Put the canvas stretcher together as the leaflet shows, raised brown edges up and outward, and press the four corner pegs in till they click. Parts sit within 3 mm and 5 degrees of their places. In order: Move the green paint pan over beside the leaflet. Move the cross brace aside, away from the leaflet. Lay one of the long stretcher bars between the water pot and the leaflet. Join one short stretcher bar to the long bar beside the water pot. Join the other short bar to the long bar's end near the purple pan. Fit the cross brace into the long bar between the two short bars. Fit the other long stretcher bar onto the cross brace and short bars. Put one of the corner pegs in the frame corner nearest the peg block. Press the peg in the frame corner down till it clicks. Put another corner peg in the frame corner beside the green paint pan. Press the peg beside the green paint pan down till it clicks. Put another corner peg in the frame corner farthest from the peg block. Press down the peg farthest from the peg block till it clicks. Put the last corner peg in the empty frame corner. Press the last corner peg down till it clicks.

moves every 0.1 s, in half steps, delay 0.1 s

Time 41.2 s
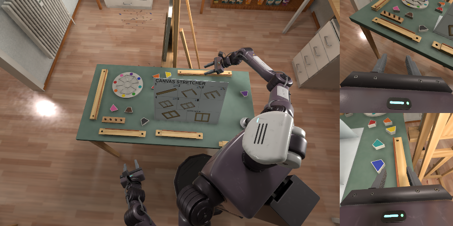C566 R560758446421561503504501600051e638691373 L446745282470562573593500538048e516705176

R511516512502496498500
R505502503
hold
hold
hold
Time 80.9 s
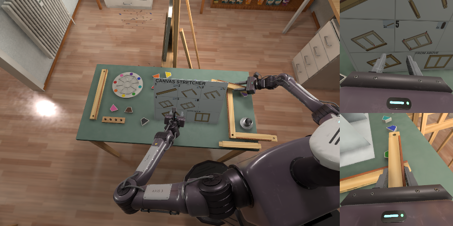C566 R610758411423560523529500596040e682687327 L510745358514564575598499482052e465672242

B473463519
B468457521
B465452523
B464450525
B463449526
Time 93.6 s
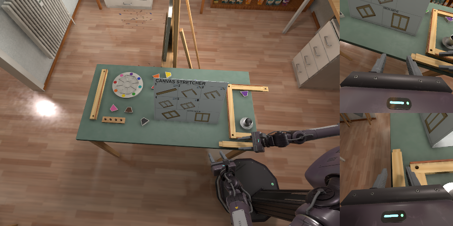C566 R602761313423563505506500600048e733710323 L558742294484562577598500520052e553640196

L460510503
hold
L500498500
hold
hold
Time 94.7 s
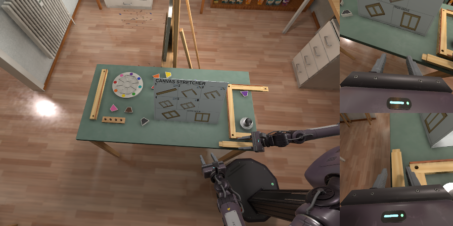C566 R602761313423563504506500600048e733710323 L549745293483562577598500522052e553640197

hold
R500520498
R496542499
R494542499
R498532500e485502505
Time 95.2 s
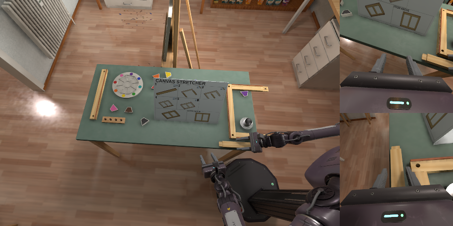C566 R601767314423563504506500600048e731711322 L549745293483562577598500522052e553641197

R502518500e490498508
hold
hold
R502498500500500498460
R502498500500500498460
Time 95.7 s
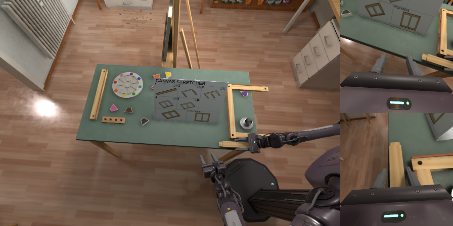C566 R601770314423563504505500600048e730711323 L549745293483562577598500522052e553641197

R502496500500500500460
R502498500
R502500500500500502460
R502500500500500502490
R502500500500500500490
R502500500500500500490
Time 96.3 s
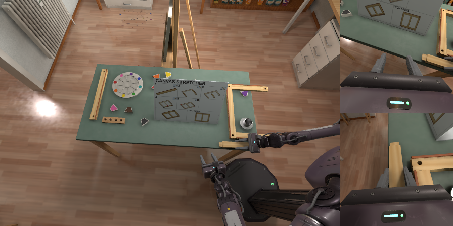C566 R601770314423564504505500600035e729711323 L549745293483562577598500522052e553641197

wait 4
R504476499
R504448499
R502422502
R505410505 L505498503
R513408522 L519500521498502500500
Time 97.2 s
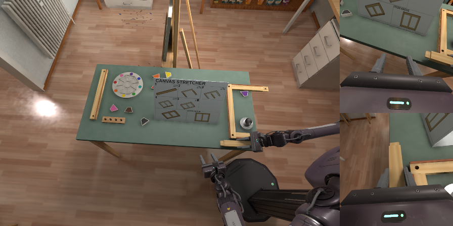C566 R601760314423564504506500600035e731709325 L549745293483562577598500522052e553641197

R524418544e526480525 L536500543496506501500
R536438564 L553504566494508499500
R545460578 L564508580494510499500
R548478588 L569510585492510500500
R550490590 L568510586492510500500
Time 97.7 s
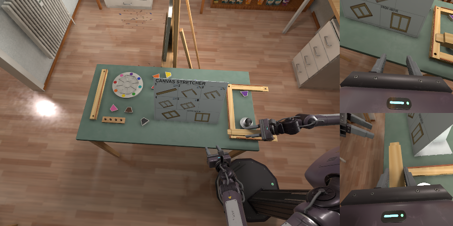C566 R608741327423564504506500600035e740702333 L559747307488565575599500516052e551651201

R550500590 L568514586492510500500
R550508588 L569518585492510500500
R550514588 L569518585494512499500
R549522586500502500500 L568520586492512500500e506570587
R546536582 L567524584492510500500e512564594
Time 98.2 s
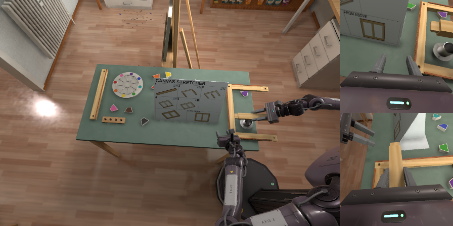C566 R621742352423564504505500600035e750690340 L578751331495570571600500506052e550673217

R543548577 L567526584492510500500
R533562560 L564528580492510500500
R523572542 L559526575494510499500
R514564519 L548522559496508499500
R508548507 L533514540496504501500
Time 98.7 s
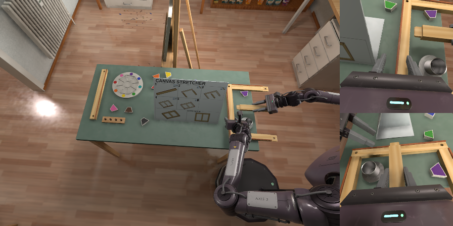C566 R631757371423564504506500600035e752688341 L596759355502575566600500496052e556689242

R502526498 L518506519498502500500
hold
hold
hold
hold
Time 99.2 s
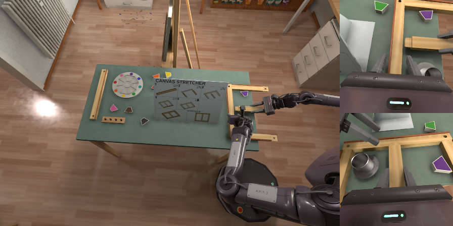C566 R632764372423564505506500600035e750691340 L601761361504577564600500494052e560691249

hold
L497500497
hold
L497500497
hold
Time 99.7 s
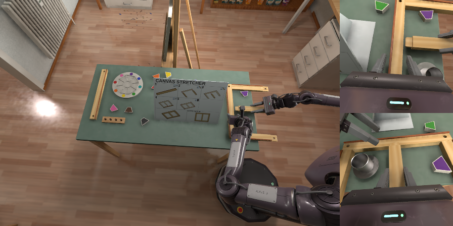C566 R632764372423564505506500600035e750691340 L600761360504577564600500494052e560691249

L500498498
hold
L500508500
L503530503
L503540503
L503536503
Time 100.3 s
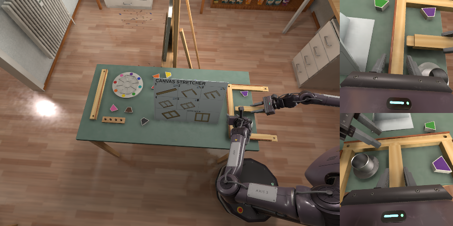C566 R632764372423564505506500600035e750691340 L600766361504577564600500494052e560692250

L500524500
L502510498
hold
hold
L500500498500500500460
L500500498500500500460
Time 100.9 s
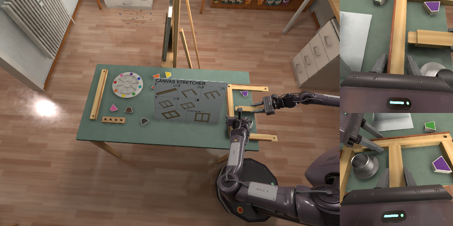C566 R632764372423564505506500600035e750691340 L600770362504577564600500494052e562694251

L500498498500500500460
hold
L500498498500500500460
hold
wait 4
R502514500500500502500
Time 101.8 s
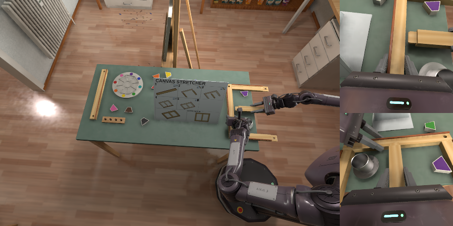C566 R632764372423564505506500600035e750691340 L600770362504577564600500493040e562694251

R502528500
R500530498
R497524497
R493512497
R489502498
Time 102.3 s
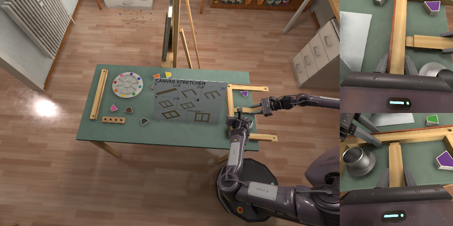C566 R632770372423563505506500600035e748693339 L600770362504577564600500494040e562694251

R481502498
R477500499
R479500498
R481500498
hold
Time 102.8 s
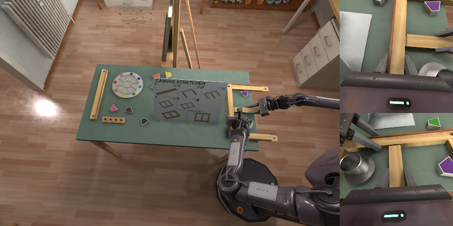C566 R627770373423563505506500600035e744695340 L600770362504577564600500494040e562694251

R497500497
hold
hold
R499500496500500502513 L502498498502500500512
hold
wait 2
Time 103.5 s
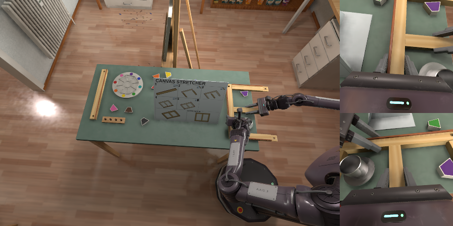C566 R626770373422563505506500600035e743695340 L600770362504577564600500494040e562694251

hold
hold
R502484498500502500500e501502496 L499484496
R502464500 L499460496
R507448496500506500503 L488442484
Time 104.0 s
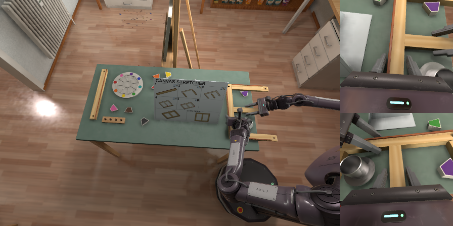C566 R626769372422563505507500600048e744696340 L600769362504576564600500494052e562693251

R517442492500516500500 L473440459502496500500
R525448484500524500500 L458446437506492499500
R531462481502530500500 L446458422508490498500
R535472480502534500500 L439466415508490500500
R537476482500534500500 L439474415508490500500
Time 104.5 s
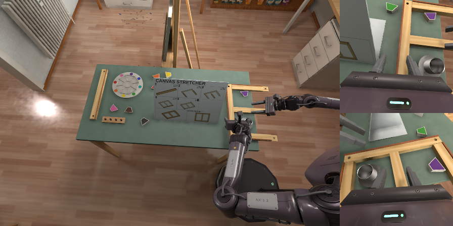C566 R631756370425563518524500597051e754690336 L591755349501574567600500499052e554685236

R537480484500534498500 L439478415508490500500
R537480484500534498500 L439478415506490501500
R539480481500534500500 L441480415506490501500
R539482481500534500500 L441482415508490500500
R539484481500536500500 L438486413509490502500
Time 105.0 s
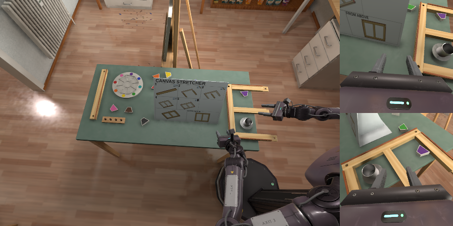C566 R642750365435564541554500584051e762687329 L574748326494569572600500509052e549667212

R541484481500536500500 L438488413509490502500
R541484481500534500500 L441490415508490500500
R537486484500532500500 L442490418506490501500
R532490485500528500500 L448492429507492503500
R526492488502522498500 L462496445505494503500
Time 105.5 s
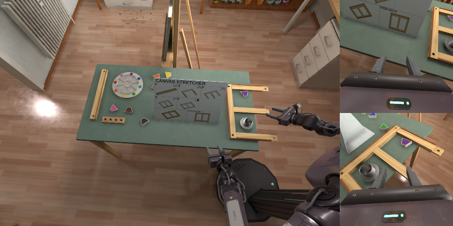C566 R652746360452564559578501563051e764691321 L557745302487564576598499518052e551646199

R519494494502514498500 L476498464502496502500
hold
hold
hold
L504498499
